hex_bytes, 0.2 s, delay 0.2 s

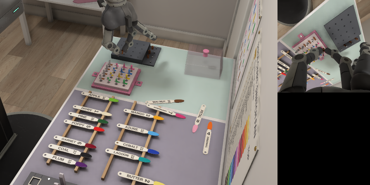R -42 648 921, 7 100 5, 79 -9 60, 5, tips 0 -15 176, 30 116 164, 0 13 178, -30 118 163. Base. Camera 739, 2 68 73, 100 -3 0

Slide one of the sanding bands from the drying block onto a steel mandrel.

83E75281D7FC814832FFF800800800800800800800800800800800800800800800
